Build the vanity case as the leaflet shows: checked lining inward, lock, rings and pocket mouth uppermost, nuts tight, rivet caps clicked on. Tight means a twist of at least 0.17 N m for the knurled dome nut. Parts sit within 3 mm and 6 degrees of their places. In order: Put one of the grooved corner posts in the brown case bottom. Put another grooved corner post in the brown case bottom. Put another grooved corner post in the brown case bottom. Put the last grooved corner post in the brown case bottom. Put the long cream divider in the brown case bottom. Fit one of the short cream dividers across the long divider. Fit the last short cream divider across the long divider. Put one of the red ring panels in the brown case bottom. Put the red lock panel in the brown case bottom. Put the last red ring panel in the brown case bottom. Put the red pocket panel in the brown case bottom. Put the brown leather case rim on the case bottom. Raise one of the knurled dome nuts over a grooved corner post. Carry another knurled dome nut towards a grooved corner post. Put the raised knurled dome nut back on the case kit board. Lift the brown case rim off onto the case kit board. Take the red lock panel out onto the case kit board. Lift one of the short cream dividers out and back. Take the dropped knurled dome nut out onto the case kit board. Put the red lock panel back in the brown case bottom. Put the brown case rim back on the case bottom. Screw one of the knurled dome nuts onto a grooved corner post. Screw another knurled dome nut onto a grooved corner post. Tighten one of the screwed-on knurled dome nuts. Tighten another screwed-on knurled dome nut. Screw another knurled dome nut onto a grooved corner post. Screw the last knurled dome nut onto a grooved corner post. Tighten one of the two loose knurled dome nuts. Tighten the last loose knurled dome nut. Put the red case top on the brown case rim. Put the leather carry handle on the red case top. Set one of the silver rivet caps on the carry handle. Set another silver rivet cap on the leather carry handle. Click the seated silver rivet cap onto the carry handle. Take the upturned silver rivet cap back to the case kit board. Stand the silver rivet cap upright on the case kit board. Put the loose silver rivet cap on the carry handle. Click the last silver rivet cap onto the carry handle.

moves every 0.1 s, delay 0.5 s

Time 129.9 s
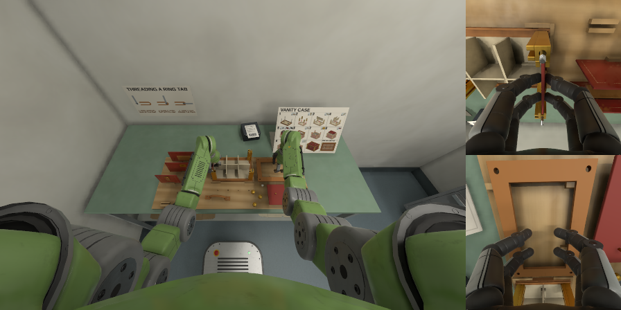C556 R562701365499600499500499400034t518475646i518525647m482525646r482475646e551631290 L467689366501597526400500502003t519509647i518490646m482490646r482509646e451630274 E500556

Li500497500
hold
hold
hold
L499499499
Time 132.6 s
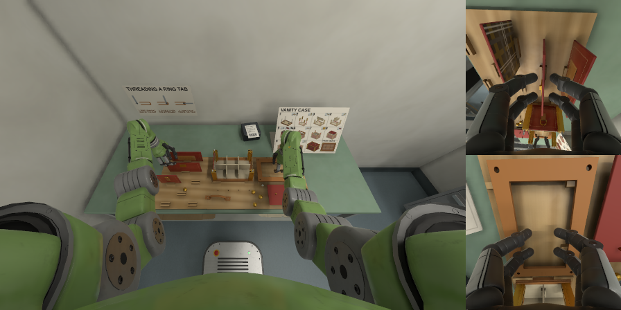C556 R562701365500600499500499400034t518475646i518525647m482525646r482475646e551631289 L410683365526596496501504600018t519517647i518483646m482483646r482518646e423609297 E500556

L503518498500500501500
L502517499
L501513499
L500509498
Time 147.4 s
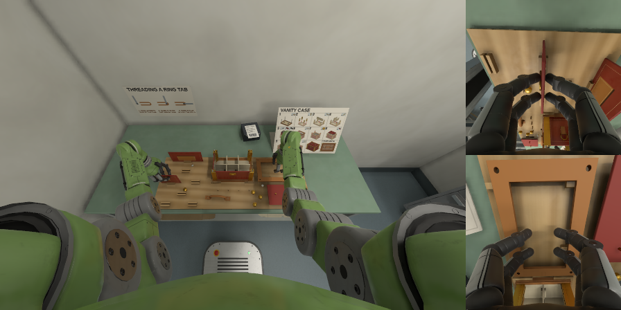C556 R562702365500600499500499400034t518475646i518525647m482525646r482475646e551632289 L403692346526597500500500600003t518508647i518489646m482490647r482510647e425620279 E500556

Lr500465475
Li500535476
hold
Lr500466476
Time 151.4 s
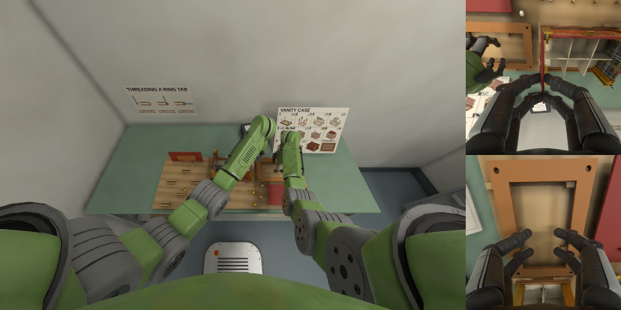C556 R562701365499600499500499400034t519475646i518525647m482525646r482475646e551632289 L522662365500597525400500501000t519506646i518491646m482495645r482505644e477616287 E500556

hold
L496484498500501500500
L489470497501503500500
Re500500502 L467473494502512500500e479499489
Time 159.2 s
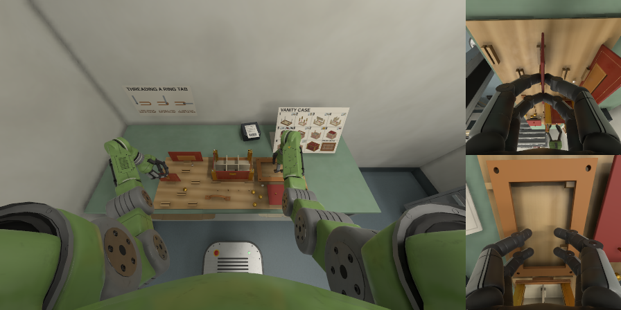C556 R562701365500600499500499400034t518475646i518525647m482525646r482475646e551632290 L403685346541591501504497600000t518506646i518492646m482495645r482505644e420617282 E500556

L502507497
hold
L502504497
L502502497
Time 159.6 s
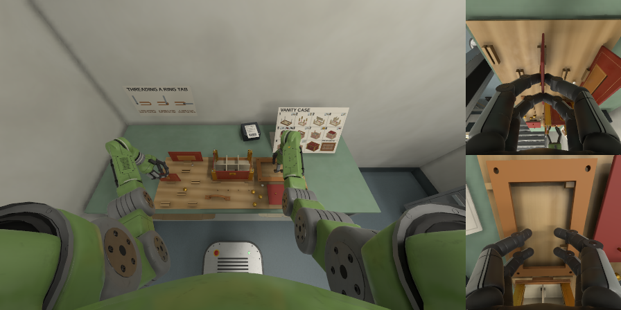C556 R562701366499600499500499400034t518475646i518525647m482525646r482475646e551632290 L403685346539592501503498600000t518506646i518492645m482495645r482505644e421617282 E500556

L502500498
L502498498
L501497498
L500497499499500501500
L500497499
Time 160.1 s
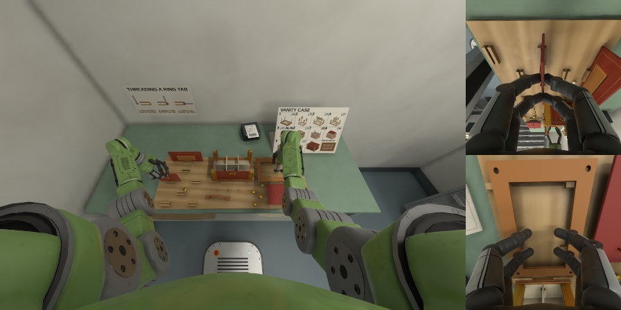C556 R562701366500600499500499400034t518475646i518525647m482525646r482475646e551632290 L403685346538592501503498600000t518506646i518492646m482495645r482505644e421617282 E500556

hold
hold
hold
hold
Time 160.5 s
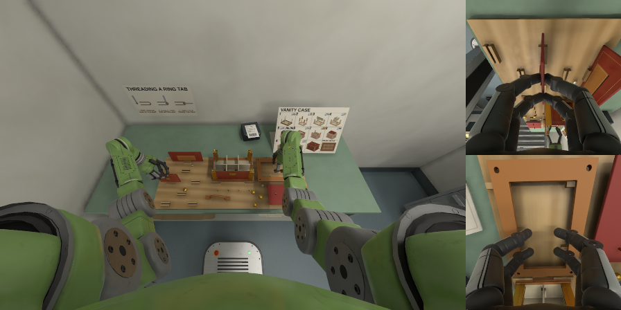C556 R562701365500600499500499400034t518475646i518525647m482525646r482475646e551632289 L404685345538592500503499600000t518506646i518492646m482495645r482505644e422617281 E500556

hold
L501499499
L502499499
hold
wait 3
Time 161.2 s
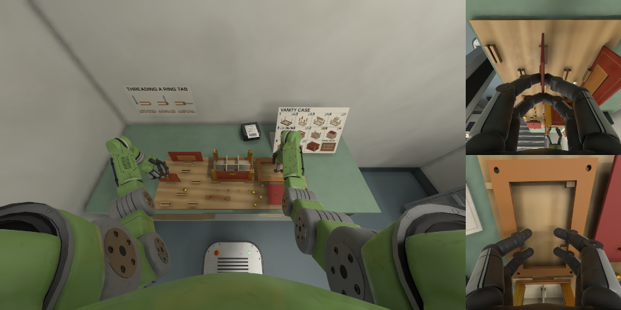C556 R562701365500600499500499400034t518475646i518525647m482525646r482475646e551632289 L404685346538593499503500600000t518506646i518492646m482495645r482505644e422617281 E500556

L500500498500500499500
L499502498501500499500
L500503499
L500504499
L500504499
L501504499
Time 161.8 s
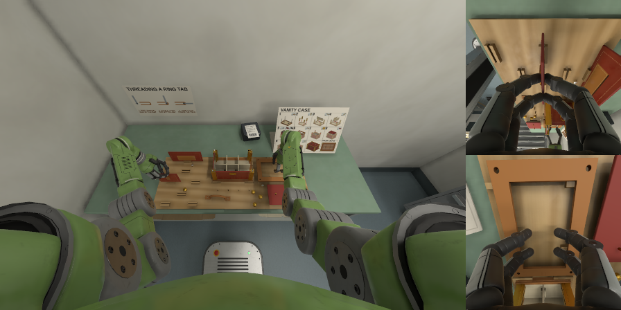C556 R562701365500600499500499400034t518475646i518525647m482525646r482475646e551632289 L404685346538593499503500600000t518506646i518492646m482495645r482505644e422617281 E500556

L501504499
L501503499
hold
hold
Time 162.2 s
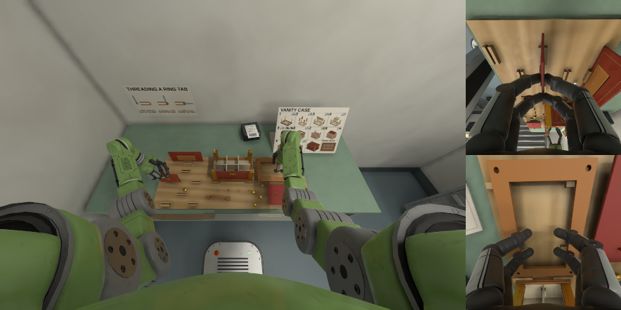C556 R562701365500600499500499400034t518475646i518525647m482525646r482475646e551632289 L404687346538592500503499600000t518506646i518492646m482495645r482505644e421617281 E500556

L500499498
hold
Lt500487493i500520490m500518490r500482490
Lt500501500i500501500m500501500r500499500
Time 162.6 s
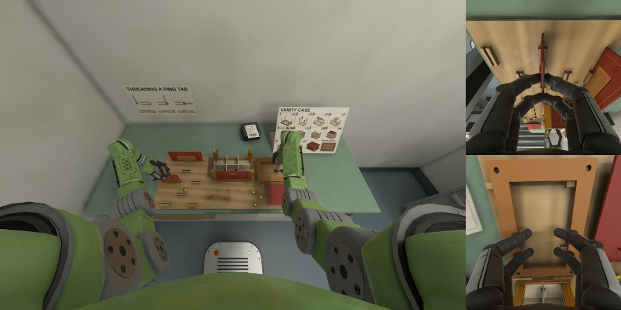C556 R562701365500600499500499400034t518475646i518525647m482525646r482475646e551632289 L404688346538592500503499600000t518506646i518492646m482495645r482505644e421618281 E500556

Li500499500m500499500r500501500
Lt500501500i500498500m500498500r500502500
Lt500501500m500498500r500502500
Lt500502500i500498500m500498500r500503500
Lt500509500i500492500m500492501r500508501
Lt500508500m500492501r500508501
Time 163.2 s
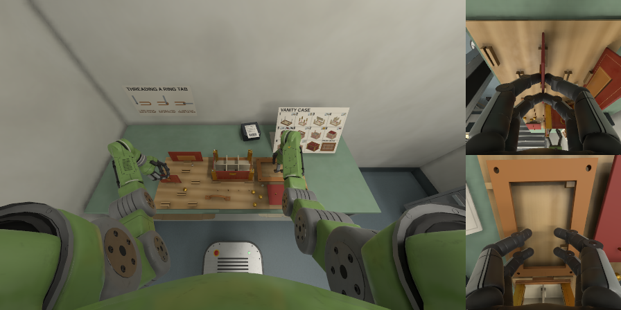C556 R562701365500600499500499400034t518475646i518525647m482525646r482475646e551632289 L404688345538592500503499600002t518508646i518490646m482494645r482505645e421618281 E500556

Li500495500m500492501r500508501
Li500499500
Lr500503501
hold
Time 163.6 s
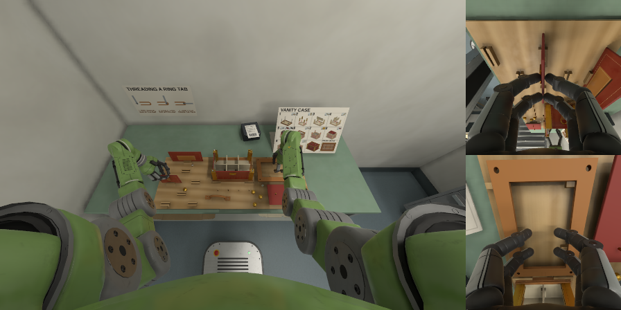C556 R562701365500600499500499400034t519475646i518525647m482525646r482475646e551632289 L404688345538592500503499600008t518511646i518487646m482491645r482509645e421618281 E500556

hold
L501502499500500502500
L502504499499499505500
L502504499499499506500
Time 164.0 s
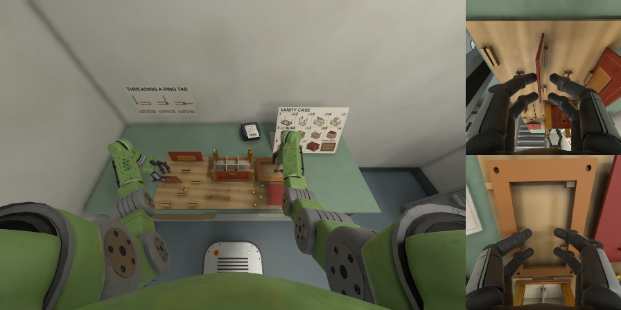C556 R562701365500600499500499400034t519475646i518525647m482525646r482475646e551632289 L404688345538592500503499600019t518517646i518482646m482483647r482517647e421618281 E500556

L502504499500499506500
L502505499500499506500
L501504499500499506500
L501502499500499504500
hold
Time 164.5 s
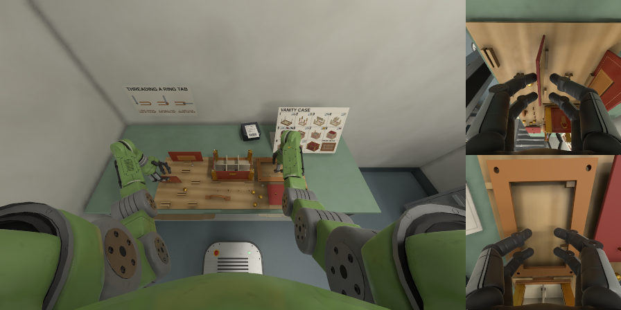C556 R562701365500600499500499400034t518475646i518525647m482525646r482475646e551632289 L404690345534594499502500600019t518517646i518483646m482483647r482518647e423619281 E500556

hold
hold
Lt500495500i500504500m500505500r500495500
hold
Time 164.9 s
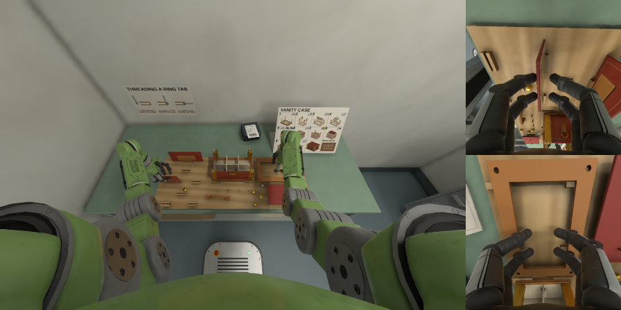C556 R562701365500600499500499400034t518475646i518525647m482525646r482475646e551632289 L404692345526597500501500600019t518517646i518483646m482483647r482518647e426621279 E500556

Lt500495500i500504500m500505500r500494500
Lt500495500i500504500m500505500r500494500
Lt500495500i500504500m500505500r500494500
Lt500495500i500504500m500505500r500494500
Lt500495500i500504500m500505500r500494500
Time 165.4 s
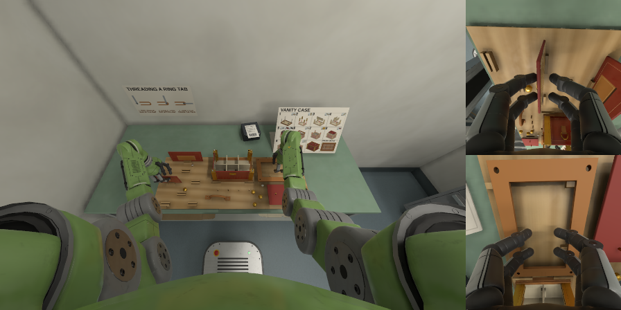C556 R562701365500600499500499400034t518475646i518525647m482525646r482475646e551632289 L404692345526597500500500600013t518514647i518485646m482486647r482515647e426621279 E500556

Lt500501500i500504500m500500499r500499499
Lt500491495i500514493m500516492r500485492
Lt500481489i500527484m500529482r500471482
Lt500472483i500535476m500538474r500462473
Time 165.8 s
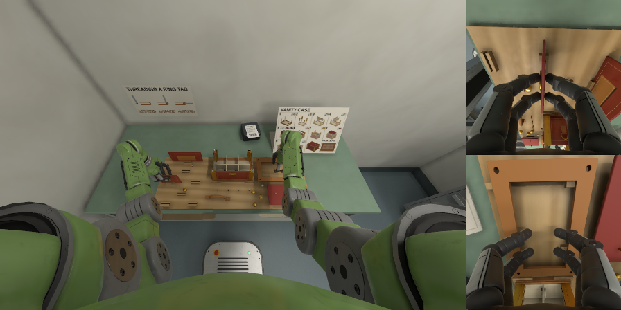C556 R562701365500600499500499400034t518475646i518525647m482525646r482475646e551632289 L404692345526597500500500600003t518509647i518489646m482490647r482509647e426621279 E500556

Lt500474484
hold
hold
L503483500500499500500
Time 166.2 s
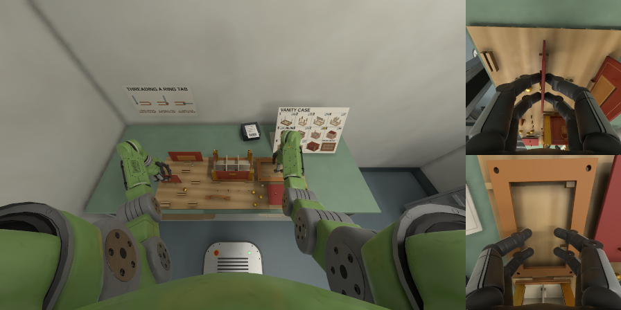C556 R562701365500600499500499400034t518475646i518525647m482525646r482475646e551632289 L404692345526597500500500600000t518507646i518492646m482492646r482507646e426621279 E500556

L508467501500497500500
L528462503500490500500
L548465506499482500500
L561467508499478500500
L565468509500476499500
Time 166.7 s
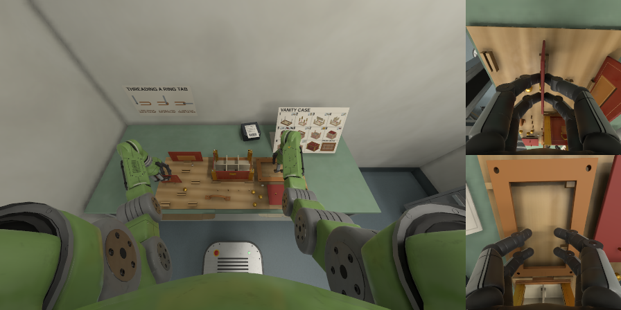C556 R562701365500600499500499400034t518475646i518525647m482525646r482475646e551632289 L404691345526597499500501600000t518506646i518492646m482492646r482507646e426620279 E500556

L566470509500476499500
L565470509499475499500
L564472509499475499500
L561475508500477498500
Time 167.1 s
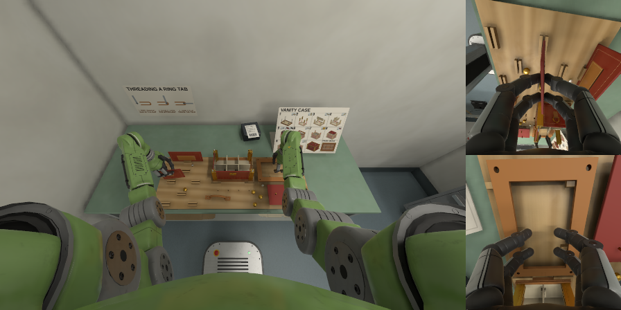C556 R562701365500600499500499400034t519475646i518525647m482525646r482475646e552632289 L418676348525597504482500598000t518506646i518492646m482492646r482507646e434620273 E500556

L552481507500481498500
L545487506500484499500
L549491506500482499500e516498508
L559492508500478499500
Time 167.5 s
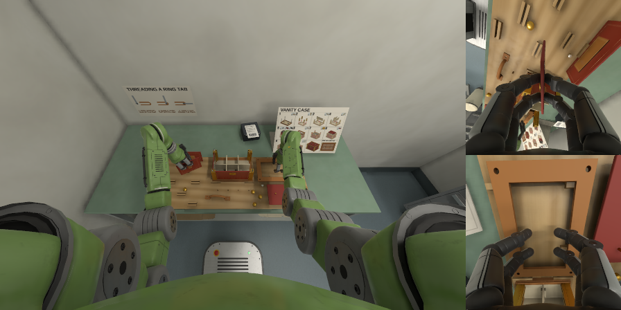C556 R562701365500600499500499400034t518475646i518525647m482525646r482475646e551632290 L445664352521597512448500586000t518506646i518492646m482492646r482507646e443621270 E500556

L566495509500475499500
L569496510501474499500
L571498510501473499500
L571499510501473499500
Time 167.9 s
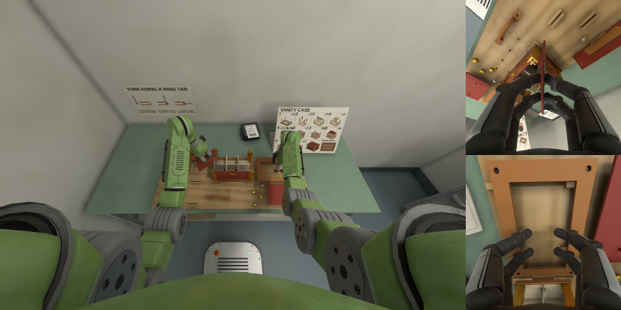C556 R562701365500600499500499400034t518475646i518525647m482525646r482475646e551632289 L466657356517597518426501568000t518506646i518492646m482492646r482507646e449621272 E500556

L566503510500475499500
L557508508500479499500i500535476m500536476r500464475
L534514504501487499500
L512518501501495499500
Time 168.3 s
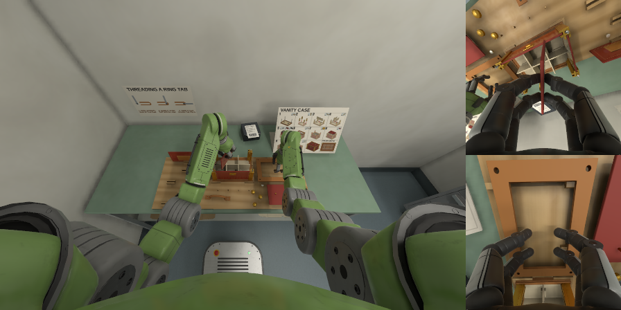C556 R562701365500600499500499400034t518475646i518525647m482525646r482475646e551632289 L494655360510597523407501537000t518506646i518492646m482492646r482507646e462620280 E500556

L500513499
hold
hold
hold
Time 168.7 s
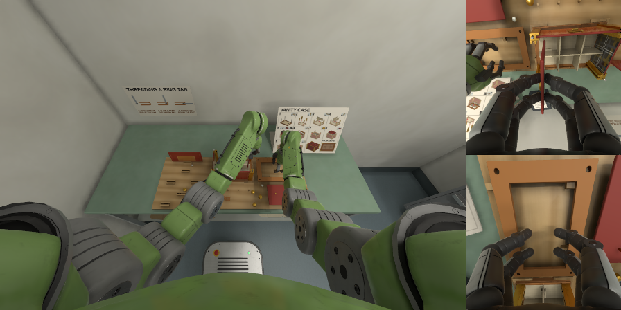C556 R562701365499600499500499400034t518475646i518525647m482525646r482475646e550632289 L520658364502597525400501504000t518506646i518492646m482492646r482507646e476616287 E500556

hold
hold
L498499499
L497499499
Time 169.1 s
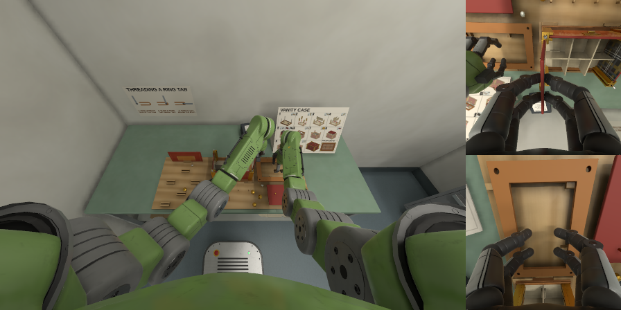C556 R562701365500600499500499400034t518475646i518525647m482525646r482475646e551632289 L522662365502597525400501501000t518506646i518492646m482492646r482507646e476617287 E500556

hold
hold
hold
hold
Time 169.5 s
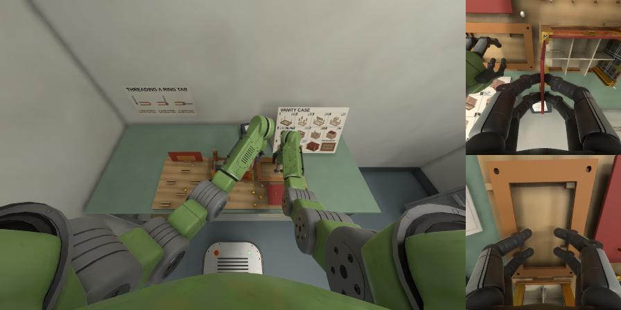C556 R562701365499600499500499400034t518475646i518525647m482525646r482475646e551632289 L522662365502597525400502502000t518506646i518492646m482492646r482507646e476617287 E500556

L499499500501500499500
L499500500
L499502499501501499500
L499503499
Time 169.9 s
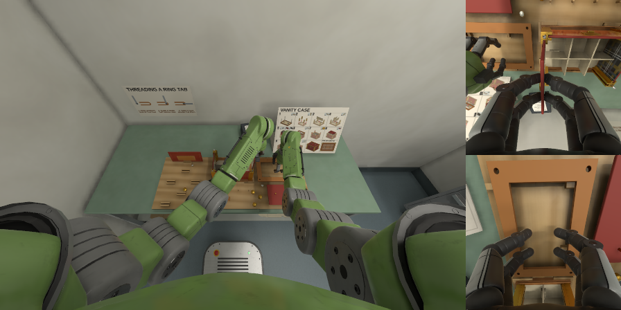C556 R562701365499600499500499400034t518475646i518525647m482525646r482475646e551632289 L521662365502597525400502502000t518506646i518492646m482492646r482507646e476617287 E500556

L499504499
L499504499
L499504499
L499503499
hold
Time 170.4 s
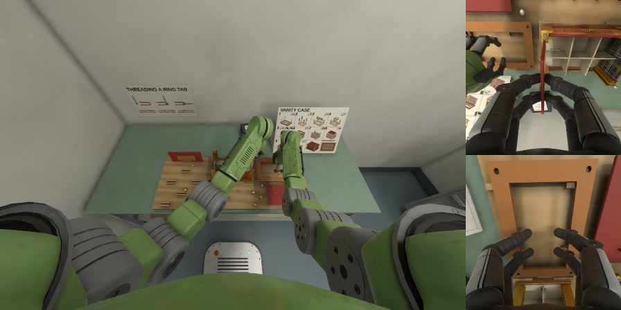C556 R562701365499600499500499400034t519475646i518525647m482525646r482475646e551632289 L522663365503596527400503503000t518506646i518492646m482492646r482507646e475618286 E500556

L499500498
hold
hold
L499513499
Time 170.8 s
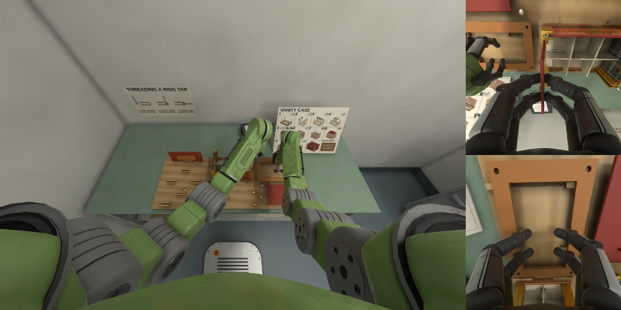C556 R562701365499600499500499400034t518475646i518525647m482525646r482475646e551632289 L522665365503596527400503503000t518506646i518492646m482492646r482507646e475619286 E500556

L499527499
L498536499
L499536499
L499534498
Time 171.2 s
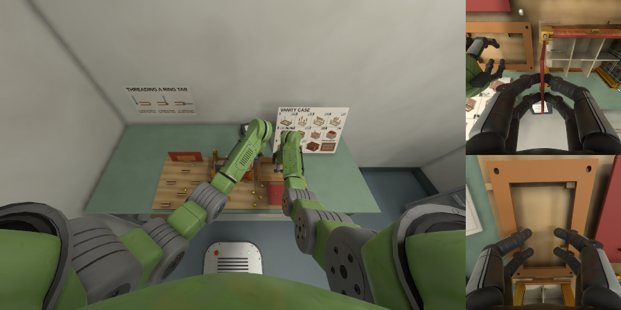C556 R562701365499600499500499400034t518475646i518525647m482525646r482475646e551632289 L522666365503596527400503503000t518506646i518492646m482492646r482507646e475619286 E500556

L499528498i500536475r500464476
L498520498
L499512498
L499505499
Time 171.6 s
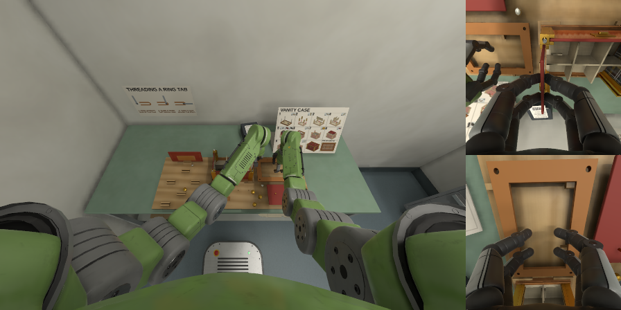C556 R562701365499600499500499400034t518475646i518525647m482525646r482475646e551632289 L521677365503596526400502503000t518506646i518492646m482492646r482507646e475622286 E500556

hold
hold
Lt500481489i500528483m500528484r500472483
Lt500493497i500511496m500510496r500490496
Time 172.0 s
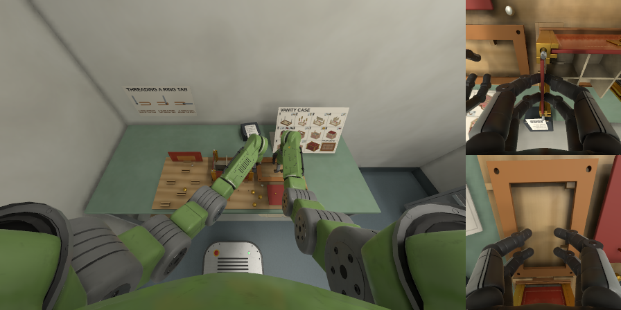C556 R562701365499600499500499400034t518475646i518525647m482525646r482475646e551632289 L521688365503596526400503503000t518506646i518492646m482492646r482507646e475624285 E500556

Lt500501500i500499500m500499500r500501500
Lt500501500i500499500r500501500
Lt500502500i500498500m500499500r500501500
Lt500502499i500498499m500499499r500502499
Lt500506500i500495500m500495500r500507500
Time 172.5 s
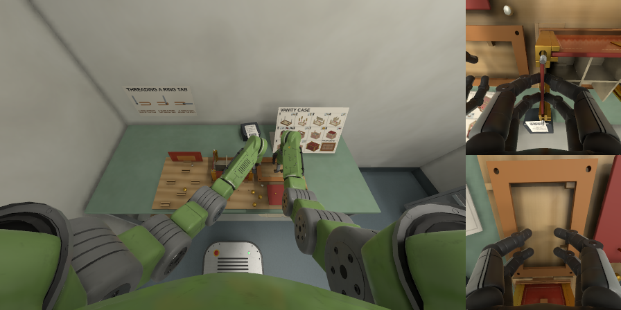C556 R562701365499600499500499400034t519475646i518525647m482525646r482475646e551632289 L522689365503596527400503503000t518506646i518492646m482492646r482507646e475624285 E500556

Lt500508500i500493500m500492499r500510499
Li500495501m500494501r500507501
Lr500504500
hold
hold
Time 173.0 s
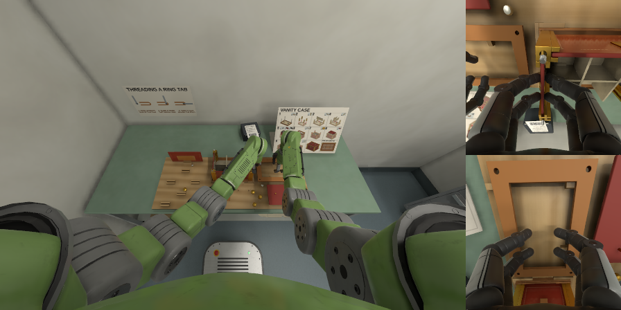C556 R562701365499600499500499400034t518475646i518525647m482525646r482475646e551632289 L522689365503596527400503503005t518510646i518489646m482489646r482510646e475624285 E500556

L499498499
hold
L499496499
L499483499
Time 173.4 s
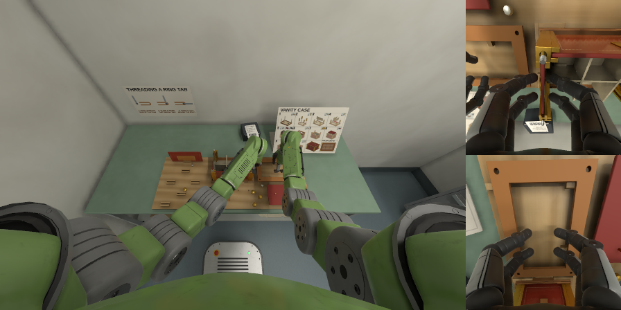C556 R562701365499600499500499400034t518475646i518525647m482525646r482475646e551632289 L522689365503596527400503503018t518517646i518483647m482483647r482518646e474624285 E500556

L496469499500498500500
L482466502499491501500
L465470506497482501500
L448480511495473500500
L436490514494467500500
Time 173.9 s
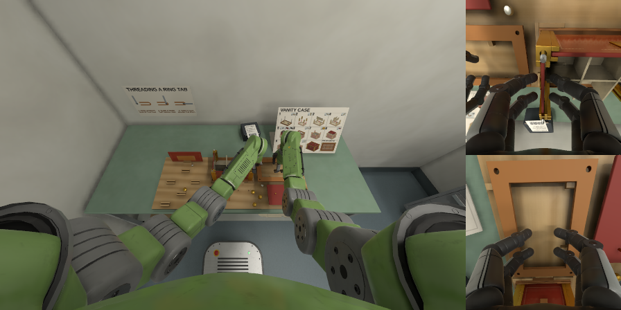C556 R562701365499600499500499400034t518475646i518525647m482525646r482475646e551632289 L521686365503596527400503503018t518517646i518483647m482483647r482518646e474624285 E500556

L430496515493464500500
L429496515494463500500
L431496515494464499500
L435496513495466498500
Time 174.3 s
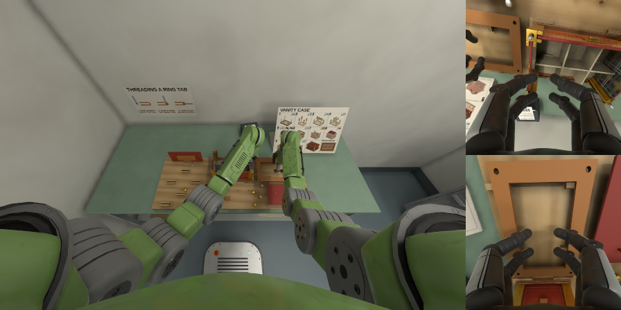C556 R562701365499600499500499400034t519475646i518525647m482525646r482475646e550632290 L508674368497597524402502479018t518517646i518483647m482483647r482518646e470622287 E500556

L445497510496472498500
L454500508497477498500e482490517
L451506509497475498500e479490518
L443511511497471497500e474489520
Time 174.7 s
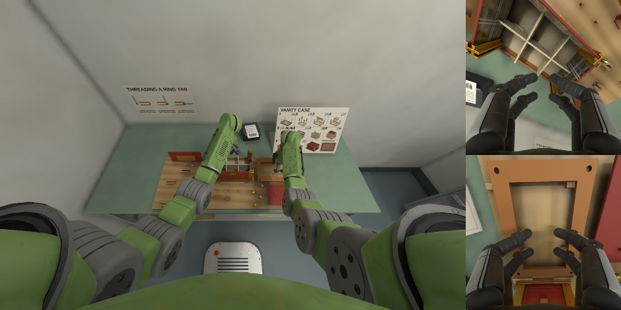C556 R562701365499600499500499400034t518475646i518525647m482525646r482475646e551632289 L480673374490599511426500433018t518517646i518483647m482483647r482518646e462620294 E500556

L439515512498469496500e471487521
Re500498502 L442516511498471496500e470487521
L459516507499480497500
L478515503500489499500
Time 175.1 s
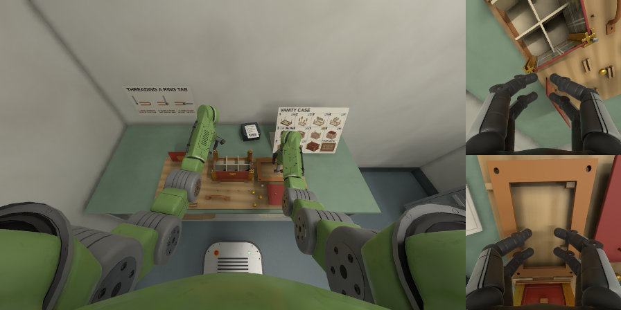C556 R562701365499600499500499400034t519475646i518525647m482525646r482475646e551632289 L458674379491600501458497409018t518517646i518483647m482483647r482518646e453616301 E500556

L492509500501495500500
L500502499
hold
L501499498
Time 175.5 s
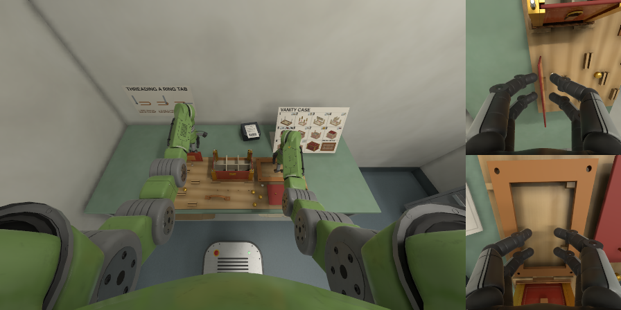C556 R562701365500600499500499400034t518475646i518525647m482525646r482475646e551632289 L436681383498600495495495400018t518517646i518483647m482483647r482518646e442611309 E500556

hold
hold
L499507498
L499514498
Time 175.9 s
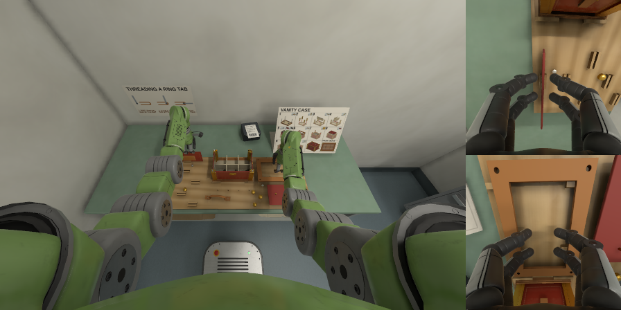C556 R562701365500600499500499400034t518475646i518525647m482525646r482475646e551632289 L434683384498600495500495400018t518517646i518483647m482483647r482518646e440611310 E500556

L499517498
L500516498501500500500
L500514498
L500509498
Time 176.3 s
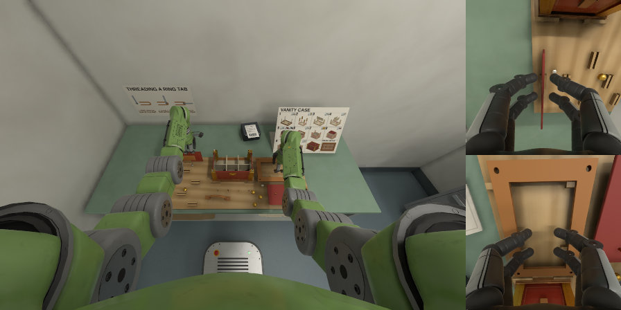C556 R562701365500600499500499400034t518475646i518525647m482525646r482475646e551632289 L433684384498600495500495400018t518517646i518483647m482483647r482518646e441611310 E500556

L500503498
L500500498
hold
Lt500499500i500503500m500504499r500498500
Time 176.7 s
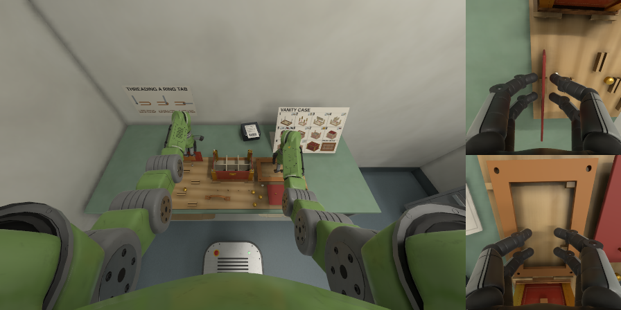C556 R562701365500600499500499400034t518475646i518525647m482525646r482475646e551632289 L433692384498600495500495400018t518517646i518483647m482483647r482518646e440611311 E500556

Lt500496500i500505500m500506499r500496500
Li500505500m500506500
Lt500496500i500505500m500505500r500496500
Lt500496500i500505500m500504500r500496500
Li500505500m500505500r500496500
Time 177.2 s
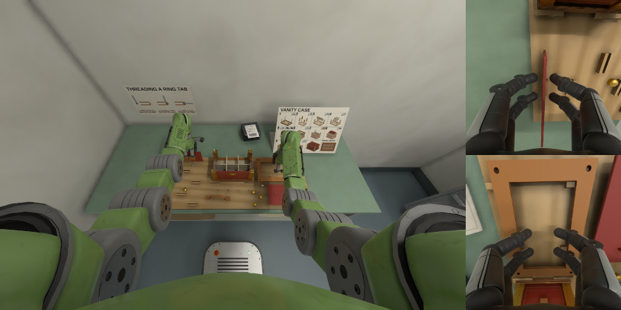C556 R562701365500600499500499400034t518475646i518525647m482525646r482475646e551632289 L433693384498600496500496400018t518517646i518483647m482483647r482518646e440611311 E500556

Lt500496501i500505500m500505500r500496500
Lt500496501i500505500m500505500r500496500
Lt500501500i500501500m500500499r500498500
Lt500491494i500515492m500515492r500486493
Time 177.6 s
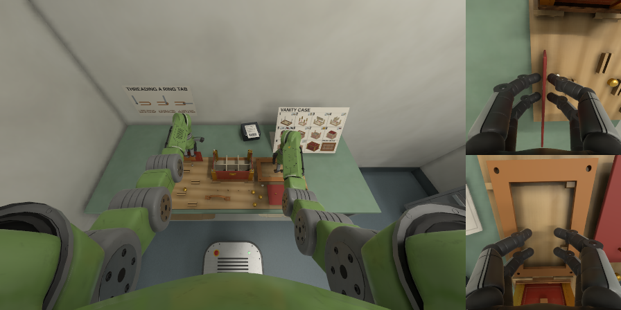C556 R562701365500600499500499400034t518475646i518525647m482525646r482475646e551632289 L433693384498600496500496400007t518512646i518489647m482490647r482513646e440611311 E500556

Lt500480488i500529482m500529482r500472484
Lt500473484i500537473m500537474r500463475
Li500536475r500465476
Li500535475m500535475
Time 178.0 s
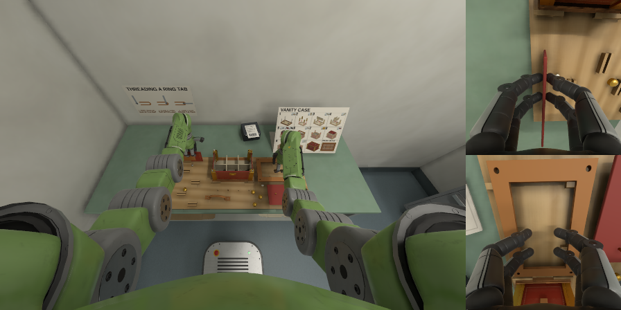C556 R562701365500600499500499400034t519475646i518525647m482525646r482475646e551632289 L433693384498600496500496400002t518510648i518492648m482492647r482511647e440611311 E500556

hold
hold
hold
hold
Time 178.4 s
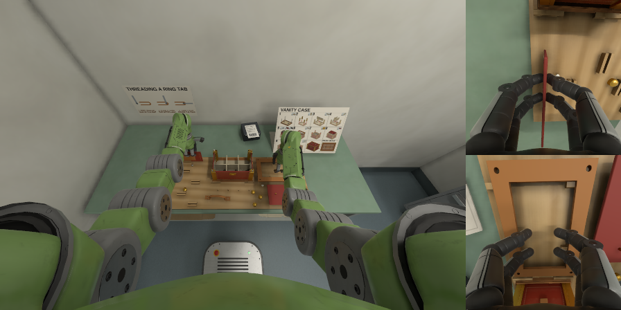C556 R562701365500600499500499400034t518475646i518525647m482525646r482475646e551632289 L433693384498600496500496400000t518508645i518494646m482494646r482509645e440611311 E500556

L500498497
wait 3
L502483497500502500500
L504468494500507500500
L512463485500522500500
